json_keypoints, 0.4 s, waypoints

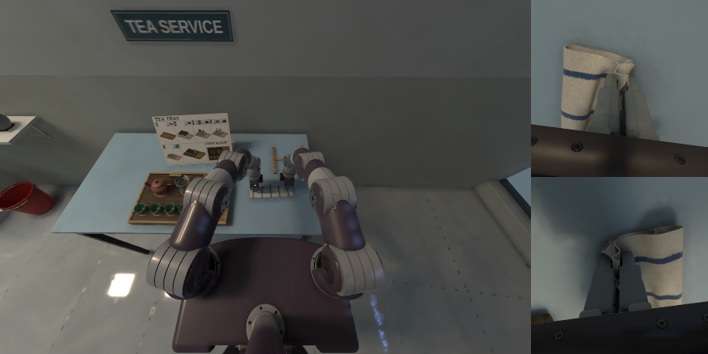R 528 -124 15, -6 0 -100, -100 -6 6, 9. L 512 60 14, -7 0 -100, 100 5 -7, 9. Base. Head 0 57. Camera 13 0 913, 54 0 -84, 0 -100 0
{"right": {"points": [535.3, -123.8, 134.5, 542.2, -123.4, 13.9, 513.5, -125.0, 15.7]}, "left": {"points": [520.9, 60.5, 133.9, 526.4, 61.0, 13.2, 498.0, 59.5, 15.3]}, "base": [0.0, 0.0, 0.000], "head": [0.001, 0.996]}

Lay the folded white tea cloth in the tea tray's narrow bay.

{"right": {"points": [530.4, -124.8, 132.5, 536.6, -124.4, 11.8, 508.5, -125.9, 13.6]}, "left": {"points": [516.0, 60.7, 131.1, 520.8, 61.1, 10.4, 492.9, 59.6, 12.5]}}
